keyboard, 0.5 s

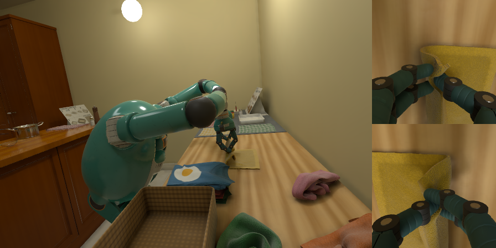R 158 301 869, 11 99 -3, -97 11 23, 0, tips 0 -1 143, 12 -4 144, -12 13 146. L 186 292 1031, 10 99 -3, 97 -10 -23, 0, tips 0 8 144, 12 -9 146, -12 -7 144. Base. Camera 1156, -2 18 98, 99 12 0

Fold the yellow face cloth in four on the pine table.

R> d46 f3 s14 i2 j7 L> d62 f5 s15 i2 j7
